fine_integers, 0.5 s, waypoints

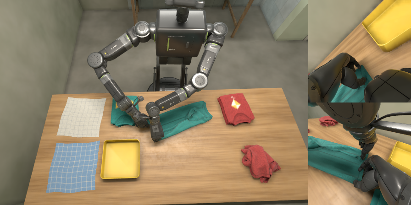R 488 -177 21, -19 46 -87, 92 40 1, 18, tips 15 23 124, 15 70 125, 6 44 74, -10 40 66, -22 39 59. L 587 -134 23, 0 9 -100, -99 -15 -2, 19, tips 15 -23 124, 15 -71 126, 6 -44 74, -10 -40 66, -22 -39 60. Base. Camera 836 -125 1074, -42 -2 -91, -3 100 -1
48776,-17717,2140,-14664,-22479,-4093,1847,1514,2321,12409,1526,6981,12509,628,4355,7445,-970,4004,6587,-2150,3928,5929,58663,-13353,2321,-23329,19967,882,1919,1472,-2323,12446,1469,-7118,12593,618,-4366,7376,-986,-4022,6583,-2163,-3860,5970,0,0,0

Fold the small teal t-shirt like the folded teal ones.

48732,-17791,1486,-14666,-22484,-4083,1881,1454,2257,12458,1502,7005,12511,623,4354,7454,-1051,4007,6600,-2133,3937,5931,58672,-13318,1605,-23329,19964,883,1918,1456,-2329,12449,1469,-7013,12492,607,-4387,7334,-989,-4013,6581,-2141,-3858,5970,-1,-3,-3
